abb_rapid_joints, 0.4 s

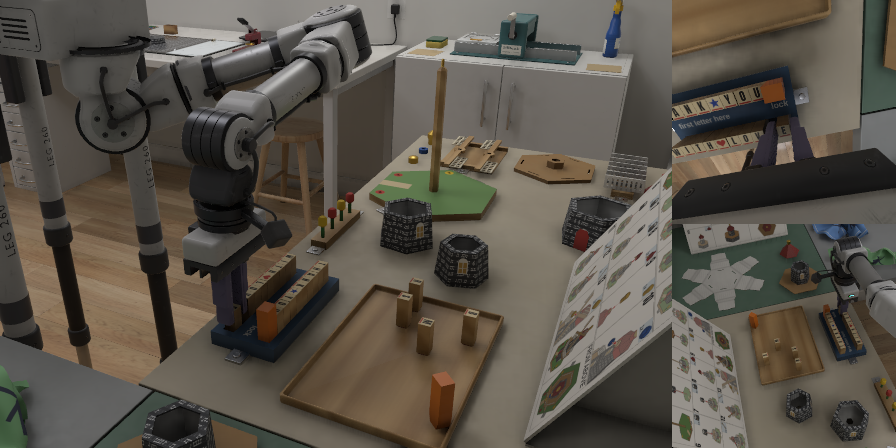R joints -41 106 88 132 76 80 -92, 556 -155 46, 0 0 -100, 3 -100 0, 19. Torso joints 519. Camera 987 -705 495, -41 80 -43, 89 46 0
MoveAbsJ [-41.3,106.3,88.2,132.2,76.3,80.3,-91.9], vmax, fine, tool0;
g_MoveTo 18.8;
Set_torso [518.7];

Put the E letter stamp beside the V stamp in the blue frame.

MoveAbsJ [-41.5,106.7,87.1,132.0,75.3,80.9,-90.7], vmax, fine, tool0;
g_MoveTo 25.8;
